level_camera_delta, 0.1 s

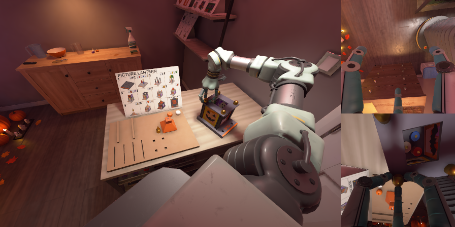R 213 468 574, -1 100 0, -4 0 -100, 31, tips 0 -24 147, 20 12 147, -21 12 147. L -567 374 -187, 0 100 0, 76 0 65, 142, tips 0 82 147, 71 -41 147, -71 -41 147. Base. Head -40 46. Camera 651, 0 72 70, 100 0 0

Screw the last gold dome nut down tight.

R501500500500423500499t500501500i500500500m500500500 L500500500 B500500500
